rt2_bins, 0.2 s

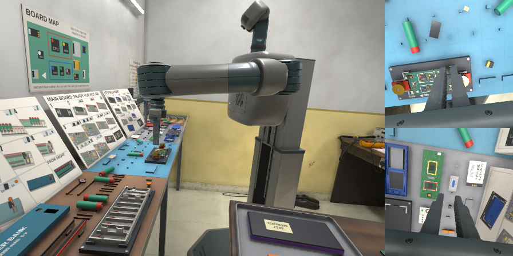R 505 -395 97, 0 0 -100, 97 -25 0, 22. L 474 -101 54, 0 1 -100, -25 -97 -1, 9. Base. Camera 533 894 352, -22 -95 -21, -97 21 7

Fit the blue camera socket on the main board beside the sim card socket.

0 128 128 128 128 128 128 211 128 129 125 128 128 128 254 128 128 128
